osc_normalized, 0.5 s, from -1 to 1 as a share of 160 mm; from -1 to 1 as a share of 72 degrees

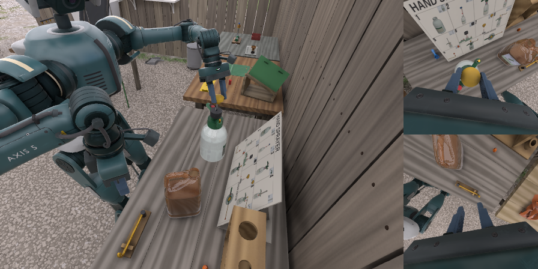R 360 -333 338, -1 0 -100, 64 -77 -1, 31. L 504 115 323, 31 -27 -91, -64 -77 2, 40. Base. Camera 594 -553 746, -16 72 -68, 97 25 3

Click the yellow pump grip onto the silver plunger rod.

[0.000, 0.000, 0.000, 0.000, 0.000, 0.000, 0.44, 0.003, -0.014, -0.006, 0.000, 0.000, 0.000, 0.98, 0.000, 0.000, 0.000]
